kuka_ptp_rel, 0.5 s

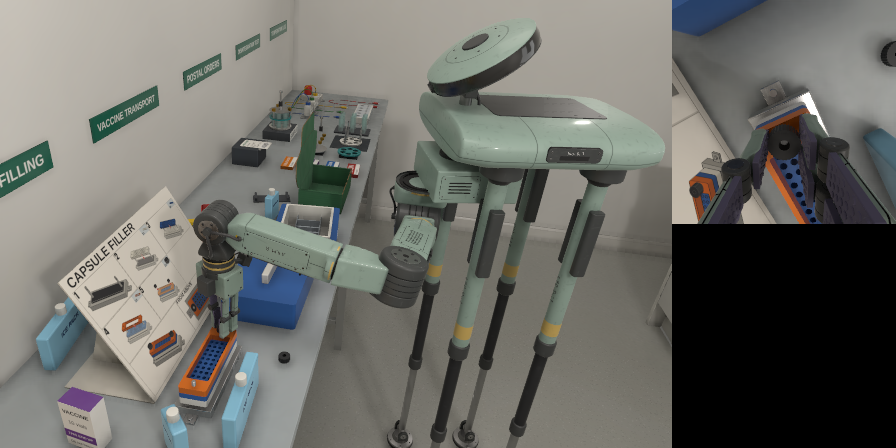R joints -75 98 80 94 81 100 111, 695 246 89, 0 0 -100, -76 65 0, 24. Torso joints 614. Base. Camera 585 1128 820, -12 -87 -48, -99 10 6

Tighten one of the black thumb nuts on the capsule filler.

PTP_REL {A1 -0.05, A2 0.26, A3 0.34, A4 0.02, A5 -0.27, A6 -0.30, A7 52.01}
GRIP(15.0)
